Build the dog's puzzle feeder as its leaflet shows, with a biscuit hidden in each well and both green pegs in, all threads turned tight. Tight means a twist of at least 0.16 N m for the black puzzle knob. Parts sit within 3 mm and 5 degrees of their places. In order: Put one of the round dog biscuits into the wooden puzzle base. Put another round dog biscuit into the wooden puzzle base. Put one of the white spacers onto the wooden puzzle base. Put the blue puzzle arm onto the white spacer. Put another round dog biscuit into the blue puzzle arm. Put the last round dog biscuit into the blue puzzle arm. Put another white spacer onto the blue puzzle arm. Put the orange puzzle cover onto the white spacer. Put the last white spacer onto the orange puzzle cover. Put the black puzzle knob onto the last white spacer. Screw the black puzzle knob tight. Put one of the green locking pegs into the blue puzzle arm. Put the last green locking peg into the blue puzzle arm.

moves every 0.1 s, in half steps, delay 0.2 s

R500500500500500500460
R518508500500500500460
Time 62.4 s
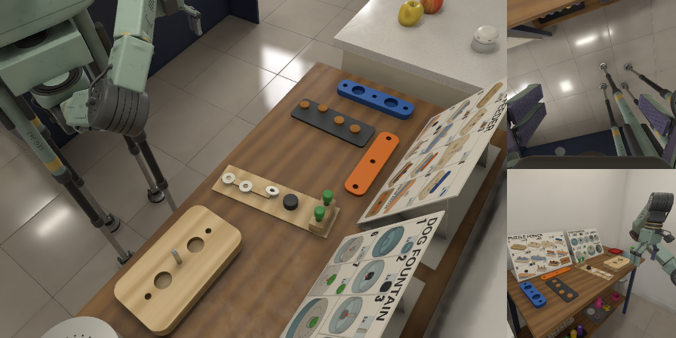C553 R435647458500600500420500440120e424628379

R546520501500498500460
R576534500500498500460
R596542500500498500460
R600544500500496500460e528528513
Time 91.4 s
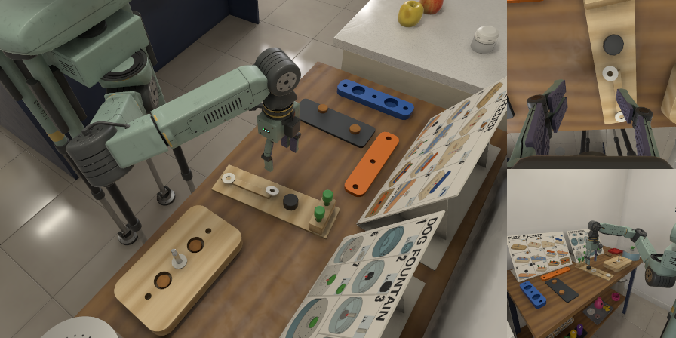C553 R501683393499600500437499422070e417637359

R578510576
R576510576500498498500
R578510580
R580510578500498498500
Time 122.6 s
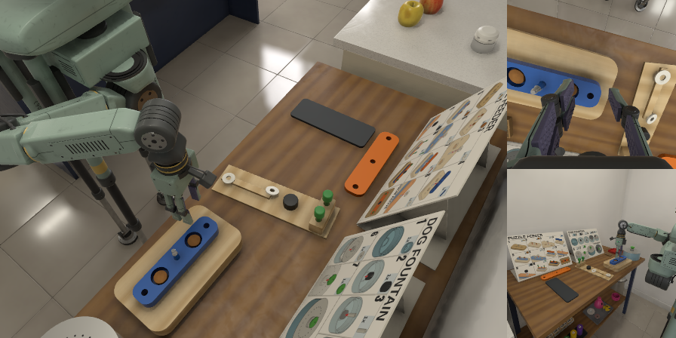C553 R450681359500600499539501592049e361638369

R548526603e553500475
R548530601e565514465
R542536591e567512469
R531548565e555530467
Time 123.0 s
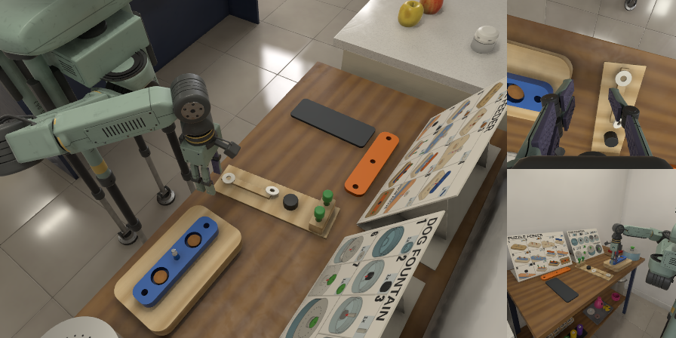C553 R460686381500600499539501592049e370636366

R517554536e537546469
R508538514
hold
R500500502
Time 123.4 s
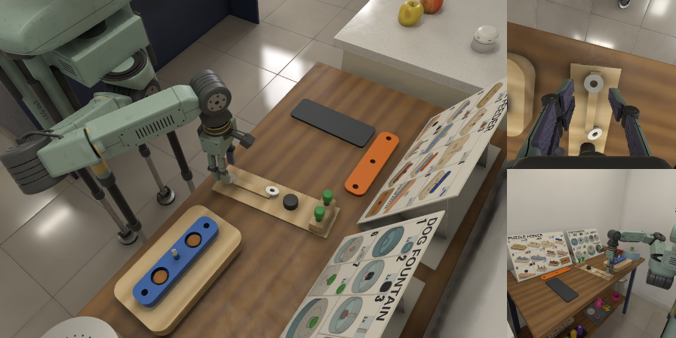C553 R465696393499600500539501592049e382641359

hold
R500504500
R500518502
R500532502
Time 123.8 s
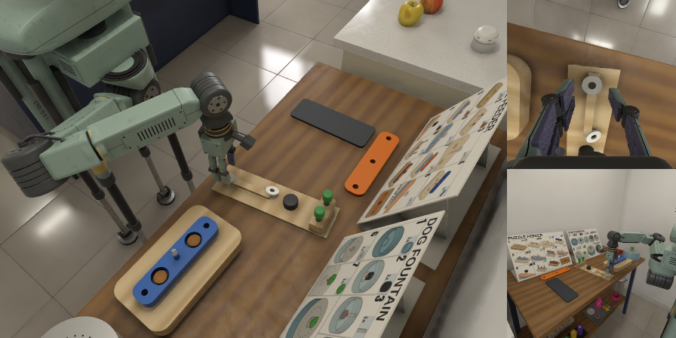C553 R466696393500600500539500592049e383643358

R500534502
R498528500
R498516500
hold
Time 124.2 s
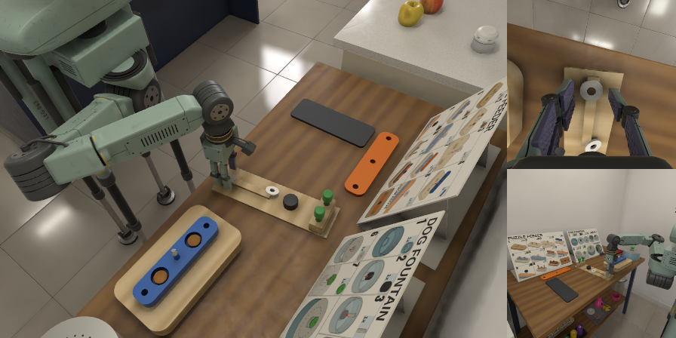C553 R465702393500600500539500592049e383645357

R500502500
R500500500500500500481
hold
hold
hold
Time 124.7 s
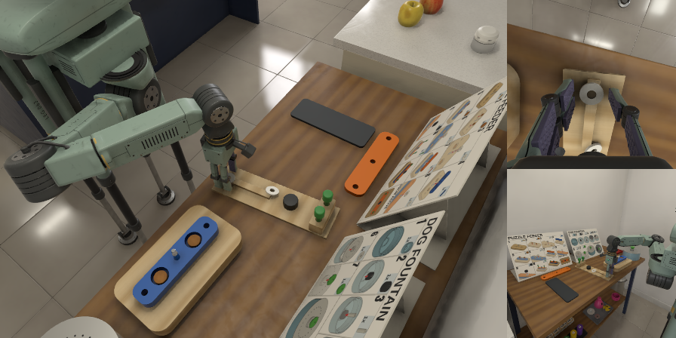C553 R465704393500600500539500592049e383646357

hold
hold
hold
R500500500500500500497
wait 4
R500474498
R498446492
